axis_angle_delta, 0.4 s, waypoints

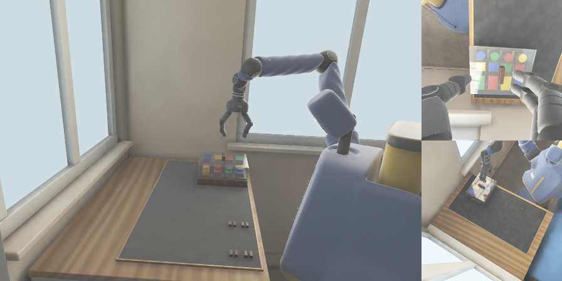R 597 -162 278, 3 1 -100, 82 57 4, 80, tips 0 -52 176, 15 50 178, -15 51 178. Base. Camera -148 1041 672, 57 -77 -30, -79 -61 4

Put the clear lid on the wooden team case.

position: -1.8 0.3 0.2; rotation: 0.99 0.07 0.12 0.3; gripper: 8.0; thumb: 0.0 0.0 0.0; index: 0.0 0.0 0.0; middle: 0.0 0.0 0.0
base: 0.0 0.0 0.0
